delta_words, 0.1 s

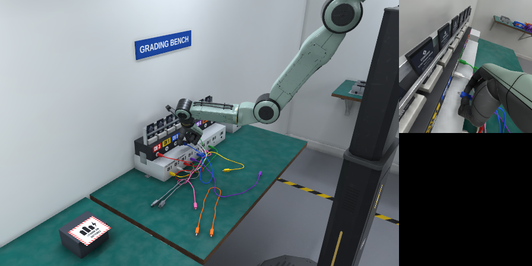R -63 746 1363, -34 94 5, 67 21 71, 1, tips 22 40 128, 25 67 131, 8 54 75, -14 52 68. Base. Camera 860, 1 45 90, 100 -2 0

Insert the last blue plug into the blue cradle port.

R left 13 down 9 away 9 tipaway 1 ccw 5 tipleft 2 close 1t502508496i501495498m500500500r500500500 B500500500
